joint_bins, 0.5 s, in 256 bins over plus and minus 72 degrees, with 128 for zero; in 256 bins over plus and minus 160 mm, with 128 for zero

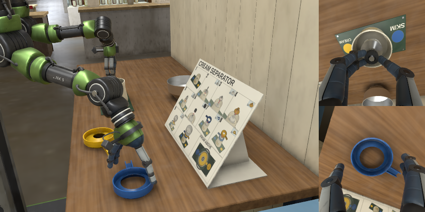R joints 44 -5 85 -10 -41 -164, 368 -511 60, 0 1 -100, -58 81 0, 126, tips 0 -76 145, 12 74 147, -12 74 146. L joints -18 -6 100 -39 -90 -97, 438 175 146, 0 -1 -100, 41 91 -1, 23, tips 0 22 145, 12 -20 146, -12 -17 146. Torso joints 814. Base. Camera 245 -1206 545, 27 88 -39, 95 -31 -4

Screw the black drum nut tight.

128 128 128 128 128 128 255 128 128 128 128 128 128 128 128 128 142 117 138 173 175 33 15 128 127 128 128 128 128 128 128 128 128 128 128 128
